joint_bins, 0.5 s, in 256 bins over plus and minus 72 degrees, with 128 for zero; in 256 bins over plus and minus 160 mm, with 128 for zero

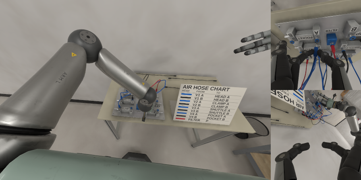R joints 146 59 -136 70 -74 71 -20, 561 -391 1365, 20 76 -62, -71 54 44, 30, tips 0 -25 129, 23 103 129, 0 23 130, -23 102 129. L joints 105 -2 -125 113 -57 -27 100, 483 -41 967, 47 -10 -87, 20 98 0, 6, tips 0 12 144, 23 -85 142, 0 -11 146, -23 -84 143. Torso joints 832. Base. Head 6 49. Camera 133 5 1555, 65 7 -76, 10 -99 0

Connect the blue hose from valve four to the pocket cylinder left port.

128 128 128 128 128 128 128 61 128 128 128 128 128 128 128 128 128 128 128 128 125 130 124 132 132 116 130 0 128 128 128 128 128 128 128 128 128 128 128 128 128 128 128 128 128 128
